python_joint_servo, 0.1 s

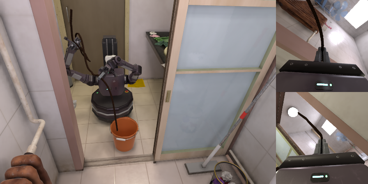R joints 151 51 -67 83 -59 -19 -24, 424 -263 1082, 89 16 43, 42 -64 -64, 4. L joints 137 10 -84 60 -50 -13 65, 641 -80 887, 91 -41 -5, 26 46 85, 4. Torso joints 31. Camera 1818 22 1556, -82 13 -56, 13 99 4
right.servo_j([2.644, 0.898, -1.163, 1.454, -1.037, -0.328, -0.411])
right.gripper.move(0.004)
left.servo_j([2.388, 0.170, -1.461, 1.053, -0.876, -0.235, 1.141])
left.gripper.move(0.004)
torso.move(0.031)

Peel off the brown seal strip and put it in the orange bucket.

right.servo_j([2.645, 0.897, -1.162, 1.449, -1.035, -0.325, -0.414])
right.gripper.move(0.000)
left.servo_j([2.378, 0.124, -1.477, 1.025, -0.872, -0.219, 1.126])
left.gripper.move(0.000)
torso.move(0.030)
